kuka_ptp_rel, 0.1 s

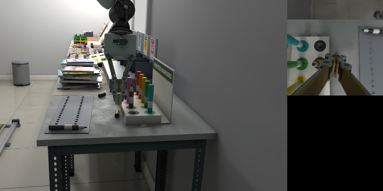R joints 13 62 76 -32 44 109, 930 -338 74, -5 -37 -93, -99 14 0, 0. Torso joints 194. Base. Camera 823 -1379 388, 18 94 -27, 98 -18 4

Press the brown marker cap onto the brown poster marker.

PTP_REL {A1 -0.02, A2 0.27, A3 0.09, A4 -0.21, A5 -0.32, A6 0.31}
